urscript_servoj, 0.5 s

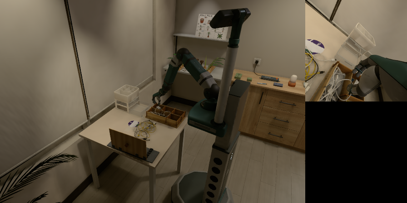R joints 15 50 109 -15 -5, 597 -131 160, -3 -5 -100, 98 -19 -2, 33, tips 15 23 124, 23 71 125, 6 71 125. Torso joints 757. Base. Camera -329 1239 1151, 50 -70 -51, -82 -58 0
servoj([0.2617, 0.8735, 1.9052, -0.2614, -0.0937])
rq_move(168)
set_thumb([0.015, 0.023, 0.124])
set_index([0.023, 0.071, 0.125])
set_middle([0.006, 0.071, 0.125])
set_torso([0.757])
set_base([0.000, 0.000, 0.0000])

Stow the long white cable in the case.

servoj([0.4310, 0.8921, 1.5930, 0.5495, -0.0009])
rq_move(167)
set_middle([0.006, 0.070, 0.125])
set_base([0.000, 0.000, -0.0003])
